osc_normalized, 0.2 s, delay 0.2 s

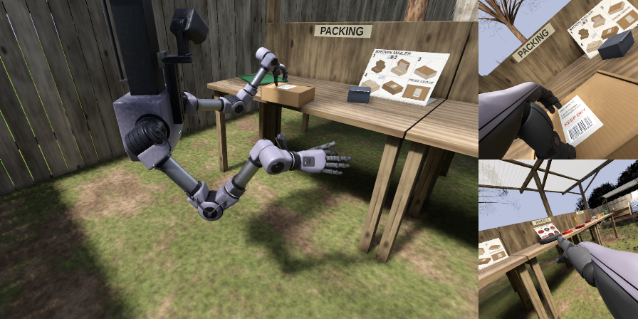R 656 -178 869, 46 76 -47, 89 -38 25, 5, tips 56 104 74, 26 102 126, 5 147 108, -20 142 100, -44 121 87. L 594 626 973, 16 19 -97, -65 -72 -25, 69, tips 16 -5 125, 24 -88 126, 5 -88 126, -11 -40 66, -27 -38 59. Base. Camera 399 -1035 1332, -4 88 -48, 100 3 -3

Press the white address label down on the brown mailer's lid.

[0.000, 0.000, 0.000, 0.000, 0.000, 0.000, 0.89, 0.000, 0.000, 0.000, 0.000, 0.000, 0.000, 0.000, 0.000, 0.000, 0.000, 0.000, 0.000, 0.000, 0.000, 0.000, -0.015, -0.009, 0.059, 0.201, -0.191, 0.014, -0.42, 0.000, 0.000, 0.000, 0.000, 0.000, 0.000, 0.000, 0.000, 0.000, 0.000, 0.000, 0.000, 0.000, 0.000, 0.000, 0.000, 0.000, 0.000]
